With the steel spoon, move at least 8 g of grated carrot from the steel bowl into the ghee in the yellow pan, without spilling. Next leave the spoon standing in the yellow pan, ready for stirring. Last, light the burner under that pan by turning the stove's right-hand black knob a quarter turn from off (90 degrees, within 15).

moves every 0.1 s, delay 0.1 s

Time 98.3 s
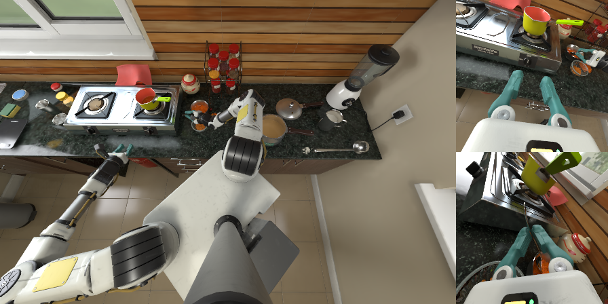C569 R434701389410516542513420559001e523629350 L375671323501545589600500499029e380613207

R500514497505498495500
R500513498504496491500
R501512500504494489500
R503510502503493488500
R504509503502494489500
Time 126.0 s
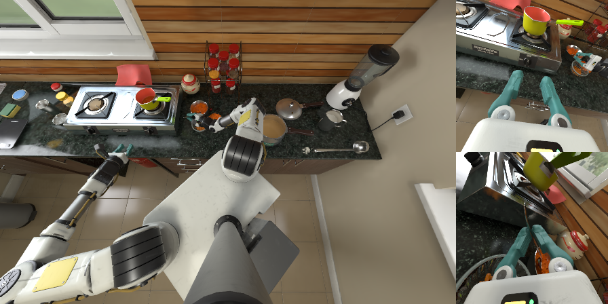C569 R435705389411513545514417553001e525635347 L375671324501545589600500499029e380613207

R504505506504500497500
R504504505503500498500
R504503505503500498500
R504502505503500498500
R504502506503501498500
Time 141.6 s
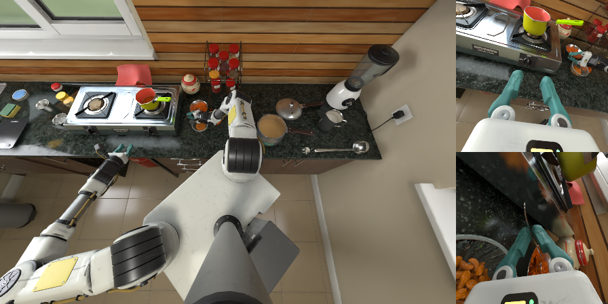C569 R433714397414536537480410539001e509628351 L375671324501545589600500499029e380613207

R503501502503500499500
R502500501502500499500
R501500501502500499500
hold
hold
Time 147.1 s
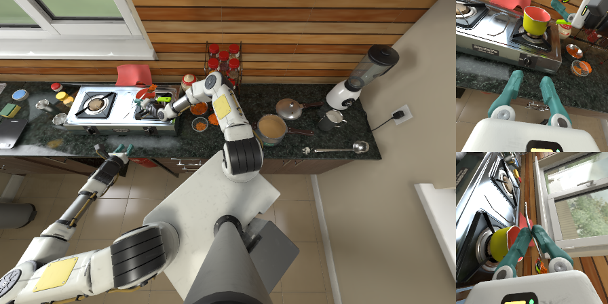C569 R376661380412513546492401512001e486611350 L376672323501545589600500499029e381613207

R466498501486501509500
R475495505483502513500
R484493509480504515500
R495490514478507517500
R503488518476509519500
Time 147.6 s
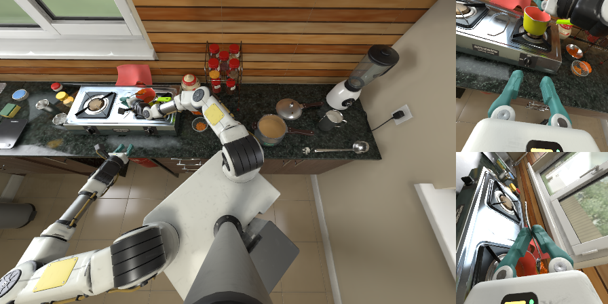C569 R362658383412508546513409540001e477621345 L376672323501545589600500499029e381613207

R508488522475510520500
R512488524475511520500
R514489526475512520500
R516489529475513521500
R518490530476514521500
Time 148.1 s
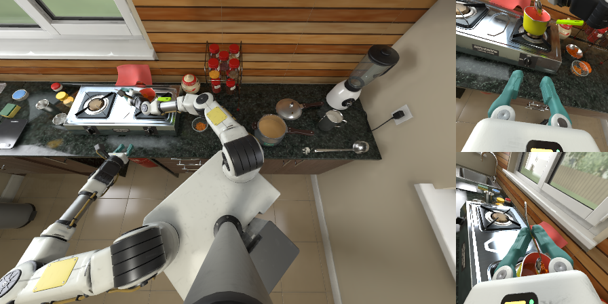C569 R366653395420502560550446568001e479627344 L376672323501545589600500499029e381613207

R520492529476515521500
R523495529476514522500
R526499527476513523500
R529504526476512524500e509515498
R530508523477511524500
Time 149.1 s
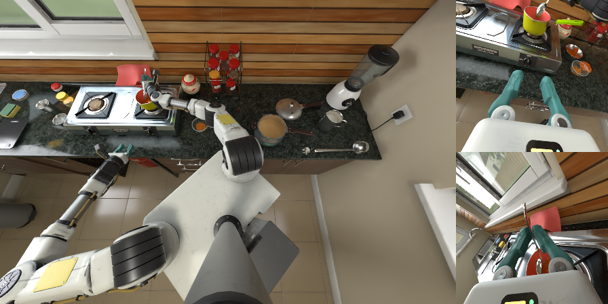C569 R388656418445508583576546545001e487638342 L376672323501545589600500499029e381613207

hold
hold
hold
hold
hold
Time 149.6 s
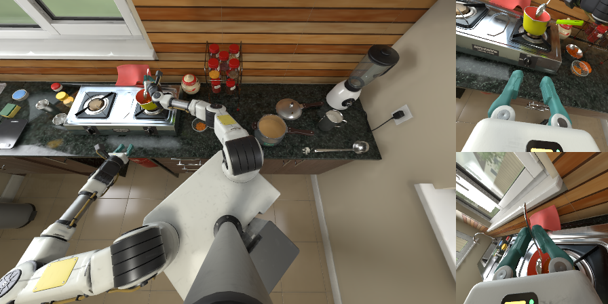C569 R389657419446508584576549543001e487638342 L376672323501545589600500499029e381613207

R502498499
hold
hold
hold
R498494498502499497500
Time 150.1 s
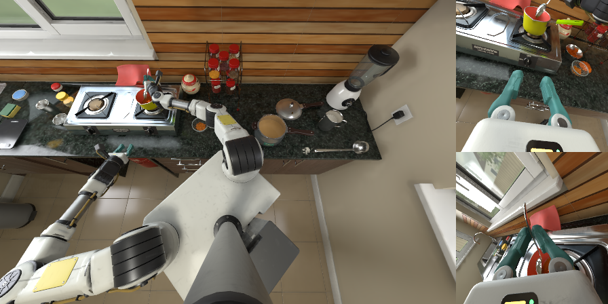C569 R389657419446508584576549544001e487638342 L376672323501545589600500499029e381613207

R494488495506498493500
R487481490511496487500
R481477486516494481500
R475474481520492476500
R472475476523490473500
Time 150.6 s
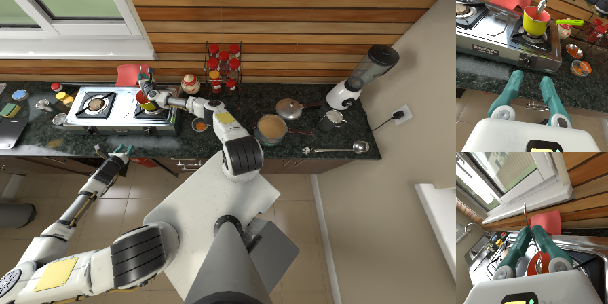C569 R382649415442506582580522555001e484631344 L376672323501545589600500499029e381613207

R471480472526489472500
R471486469527489473500
R474492467528488475500
R478497467528487476500
R488503469527487478500
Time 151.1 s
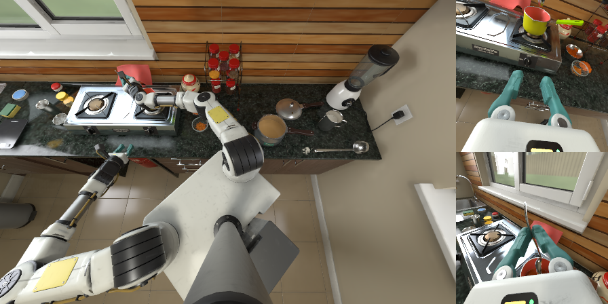C569 R367642400429500570563456564001e478622345 L376672323501545589600500499029e381613207

R498506471526489479500
R512508476524492482500e516494510
R522509481522494485500
R532509485520495488500
R539509489518497490500
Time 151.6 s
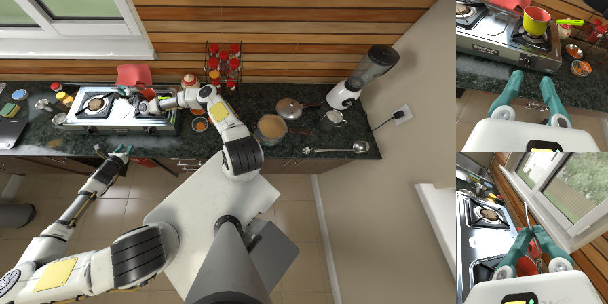C569 R370646387419498558532415542001e487617350 L376671323501545589600500499029e381613207

R543509493515498492500
R544508496511498494500
R546506499505498496500
R547505501501498498500
R548505503498498499500
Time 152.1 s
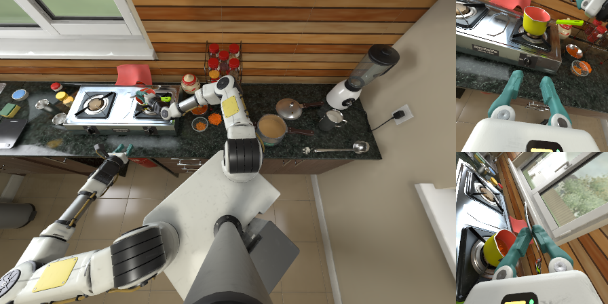C569 R392651384416498554519405525001e507612354 L376671323501545589600500499029e381613207

R547505504497499500500
R547504505496499500500
R545505505495498501500
R542508504493498501500
R537511503492498502500
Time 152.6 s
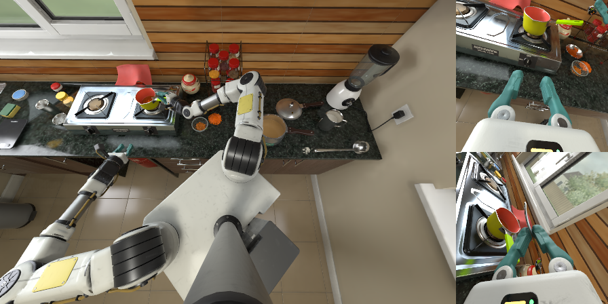C569 R416654386414502552517407532001e527609352 L375671323501545589600500499029e380613207

R531516503489498504500
R525521503486498505500
R522525505485498505500
R520527505484498506500
R519528505484498506500
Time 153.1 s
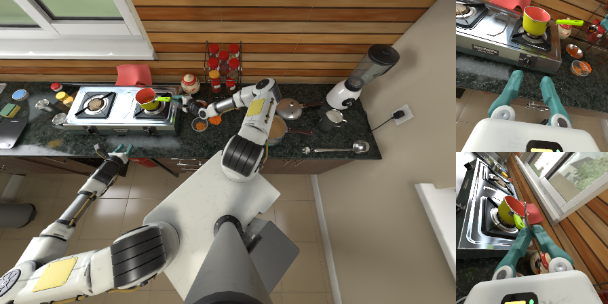C569 R430665388412507547521417552001e537616348 L375671324501545589600500499029e380613207

R518529505484498505500
R517527506486498505500
R514523505488498504500
R510517503492499502500
R506513501495499501500
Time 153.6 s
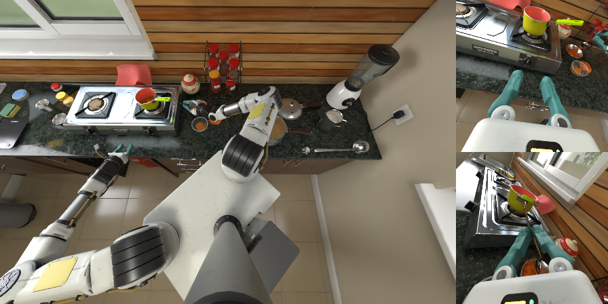C569 R438679391410510542526435572001e538620347 L375671324501545589600500499029e380613207

R504514501496499501500e495508500
R504518501496498501500
R505520502496498501500
R505520502497498500500
R503518500498498499500
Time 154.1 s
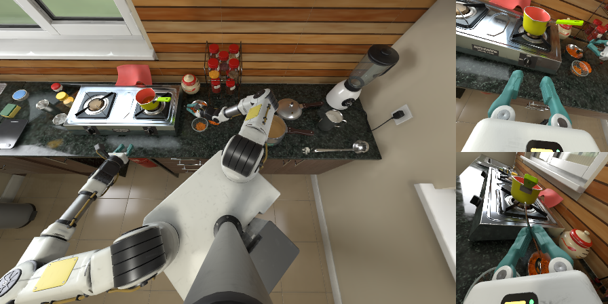C569 R440689392408512538525441577001e533625348 L375672324501545589600500499029e380613207

R502517498500498498500
R502514498501497497500
R504511500502495495500
R506508503502493493500
R507505505502491492500
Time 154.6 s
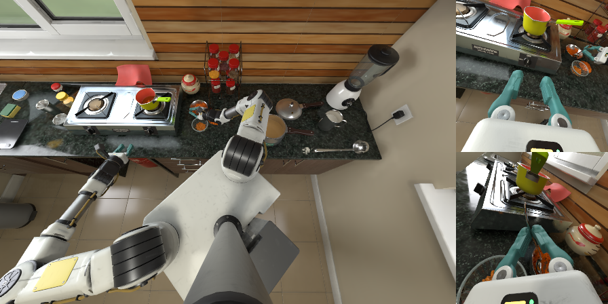C569 R441697393407517532516439578001e529625349 L375671324501545589600500499029e380613207

R505504506502492493500
R501503508502493495500
R498502509501495496500
R497501510501496496500
R494500509501498497500
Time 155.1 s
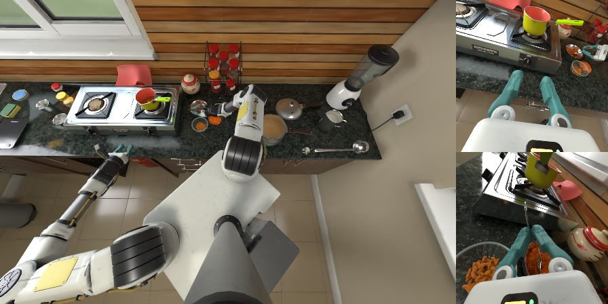C569 R442699397406525521500437577001e521622352 L375672324501545589600500499029e380613207

R492500508501499498500e490505501
R491498506501501499500
R492494504502502501500
R493487502502504503500
R495482499501507505500
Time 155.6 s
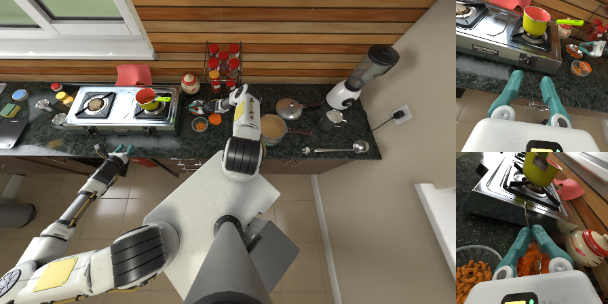C569 R438698401406526522499435576001e519622352 L375671323501545589600500499029e380613207

R496478497500508507500
R496477494499508508500
R494476492498509508500e521503494
R493477491497509508500
R494481492497507507500
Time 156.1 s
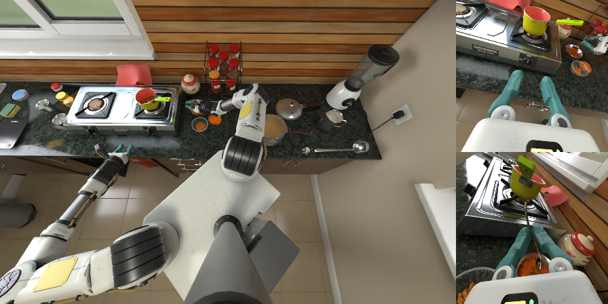C569 R435687399408516536519437576001e529622350 L375671323501545589600500499029e380613207

R496486493498505506500
R498492496
R499496498
hold
hold
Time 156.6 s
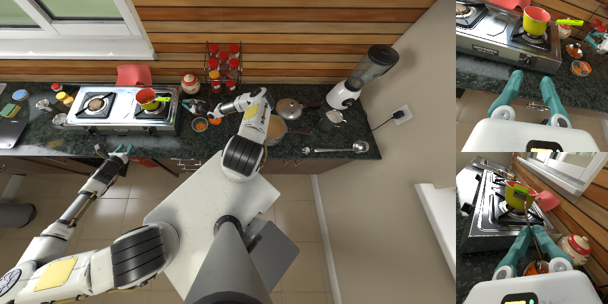C569 R433682397409511541527441576001e531623349 L375672324501545589600500499029e380613207

hold
hold
hold
R500499499
hold
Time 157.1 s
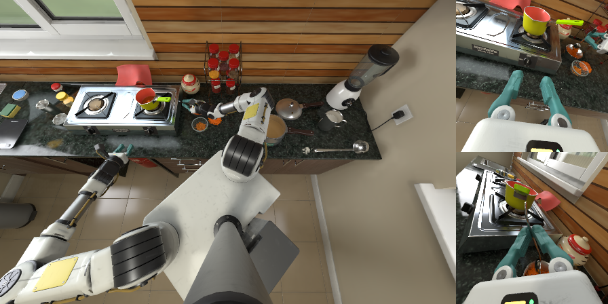C569 R433683397409511541527441576001e531623349 L375671324501545589600500499029e380613207

hold
hold
R503498501501504500500
R505497504503508500500
R506496507506512500500
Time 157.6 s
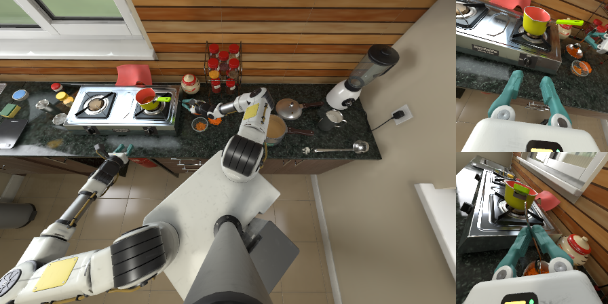C569 R434682397411510544530440574001e533625348 L375672323501545589600500499029e380613207

R507495510507515500500
R508496511507516500500e506520490
R509498511507515500500e502519492
R511503510506511500500e499515494
R512507509506508500500
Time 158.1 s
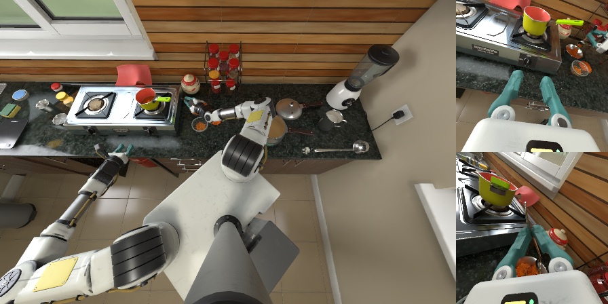C569 R437681403424504565546432557001e535634344 L375671324501545589600500499029e380613207

R512510508505506501500
R511512507504505501500
R507512504502504502500
R504512501501503502500
R501511499501503502500
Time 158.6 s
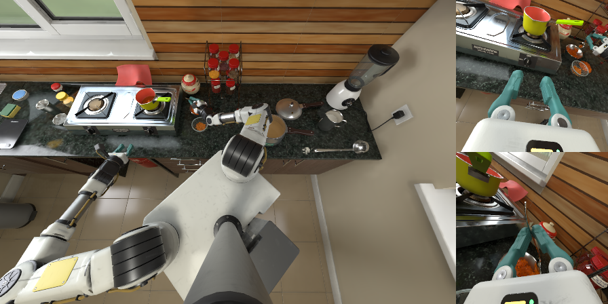C569 R442687407431498572552430548001e532639342 L375671323501545589600500499029e380613207

R500511499501503502500
R498509498500503502500
R496507497499502502500
R494504497498501502500
R492503497498500502500
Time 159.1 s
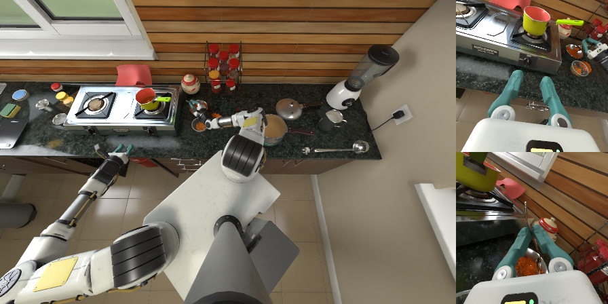C569 R441692407434496575556431546001e529643341 L375671324501545589600500499029e380613207

R490501497497498501500
R489499497496497500500
R489495497496495499500
R491492497496494499500
R494487497495494500500
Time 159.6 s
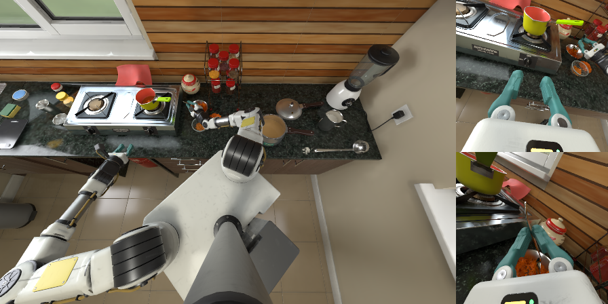C569 R435692406430500572555435553001e527642343 L375671324501545589600500499029e380613207

R496482497495494500500
R494481493494492499500e511484505
R492482489494490499500
R491485488494490499500
R493488489495492499500
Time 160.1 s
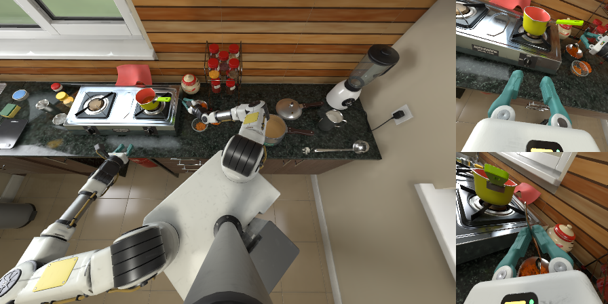C569 R432684402421508561546441566001e531634345 L375671324501545589600500499029e380613207

R496493493
hold
hold
hold
hold
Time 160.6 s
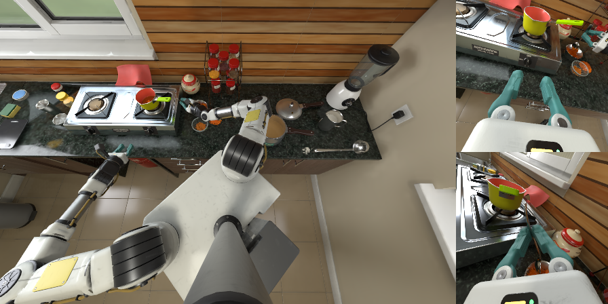C569 R430682400418510557542443571001e532632346 L375671324501545589600500499029e380613207

hold
R501505498500499500500
R500511497499499501500
R500516496
R500518496
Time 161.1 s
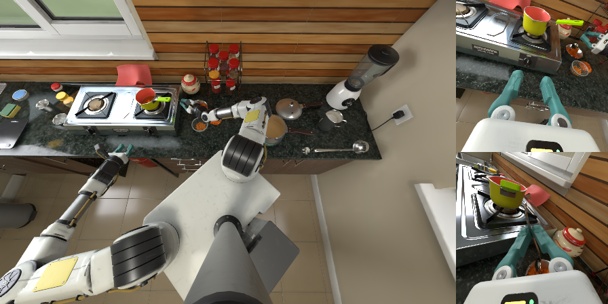C569 R430686400418510556542444572001e530634346 L375671324501545589600500499029e380613207

R500518496501500499500
R499517497502500498500
R498515496503499497500
R498514496504499495500
R497513494507498492500
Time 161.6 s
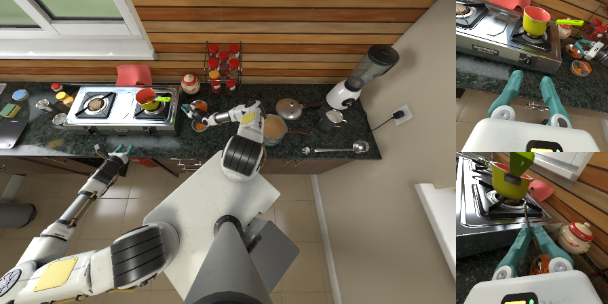C569 R429695398417511555539440570001e526638345 L375671323501545589600500499029e380613207

R496513493509497490500e494506499
R496512493510497489500
R496511493510497489500
R497510494508497490500
R497510495507497490500
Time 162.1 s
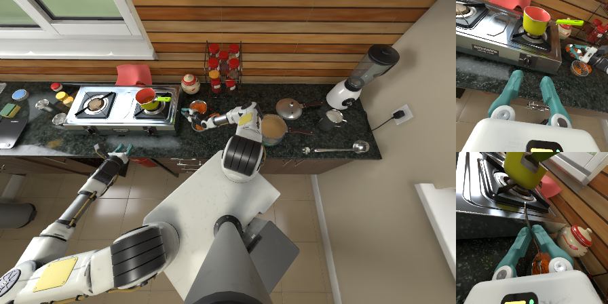C569 R427701395417517554524424560001e523639345 L375671324501545589600500499029e380613207

R497510495507497490500
R498510495506497490500
R499510496505497490500
R500510498504496490500
R502509500503495490500
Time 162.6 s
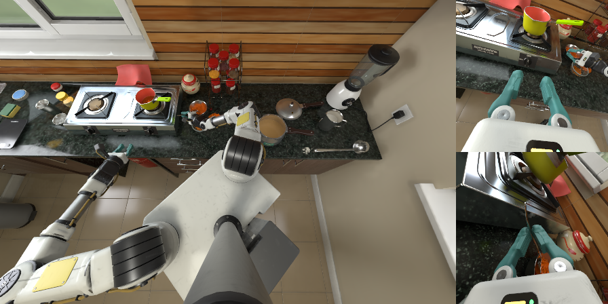C569 R426707394418526551506415552001e520639346 L375671324501545589600500499029e380613207

R504507502501495490500
R504506502501497492500
R504505503501498494500
R504504503502499496500
R504503503502500498500
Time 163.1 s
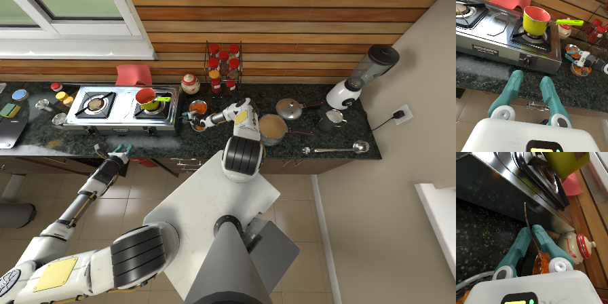C569 R427711395420536547490414549001e518636348 L375671324501545589600500499029e380613207

R503503502502500498500
R503503502502500498500
R503503503503500498500
R504503503503500498500
R504502503502500498500
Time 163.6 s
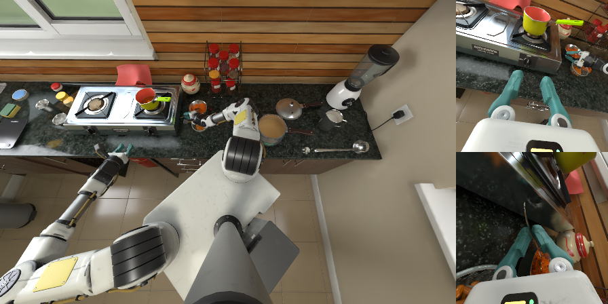C569 R429713397421536549487412545001e518637348 L375671324501545589600500499029e380613207

R504502503502500498500
R503502503
R503502503502500498500
R504502503502500498500
R504502503502500498500
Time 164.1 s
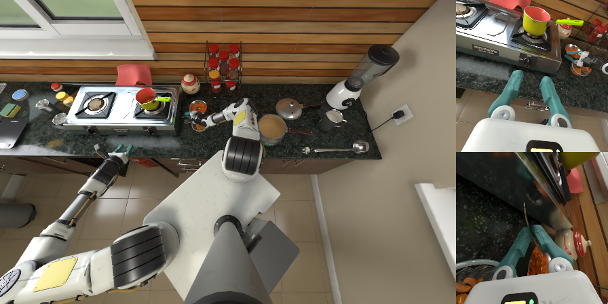C569 R430714399422537551484410541001e517637348 L375671324501545589600500499029e380613207

R503501502502500498500
R502500501502501498500e501503498
hold
hold
R501499500501500500500
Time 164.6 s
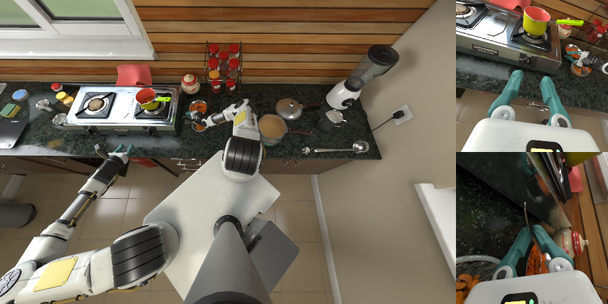C569 R431715399424538552482410539001e517638347 L375672324501545589600500499029e380613207

R501498500501500499500
R501497500501500499500
R501496500501500499500
R501496499502500499500
R500496499502500499500
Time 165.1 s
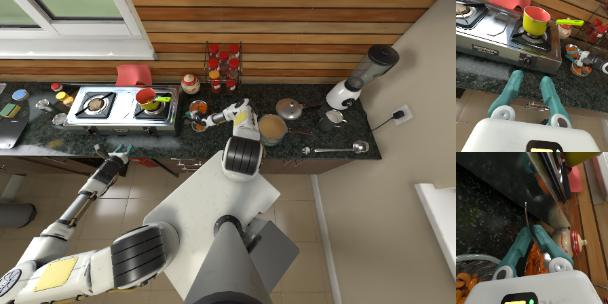C569 R431714399424538553480409537001e518637347 L375672323501545589600500499029e380613207

R500496498502500498500
R499496498503500498500
R500496498
R500495498502500499500
R500495498502500498500
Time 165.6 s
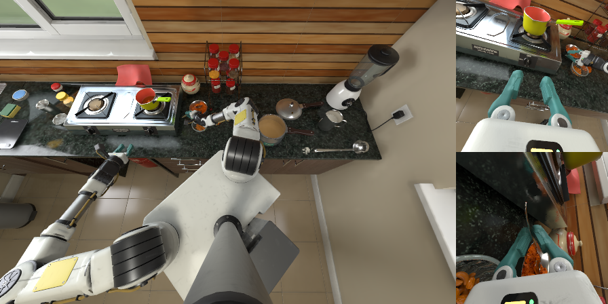C569 R431713399425538554478409534001e518635348 L375672323501545589600500499029e380613207

R499494497503500498500
R498493495503500498500
R498492494503500498500
R498492495504500498500
R498491494504500499500
